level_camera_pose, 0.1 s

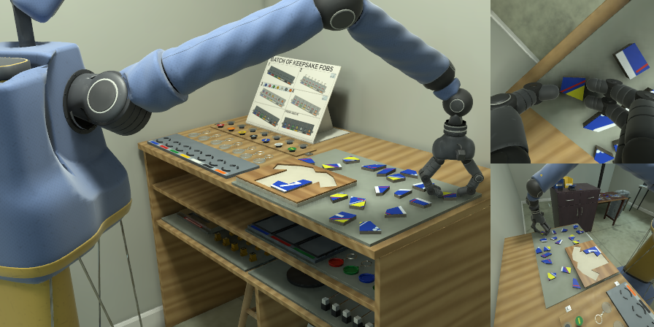R 524 701 1622, -4 100 0, -99 -4 11, 39, tips 0 -32 159, 15 30 160, -15 30 160. Base. Camera 1579, -2 33 94, 100 7 0
R631675656496600500401496511039t500500500i500500500m500500500 B500500500

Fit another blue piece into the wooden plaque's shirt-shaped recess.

R631675656496600500401496511030t500505500i500495500m500495500
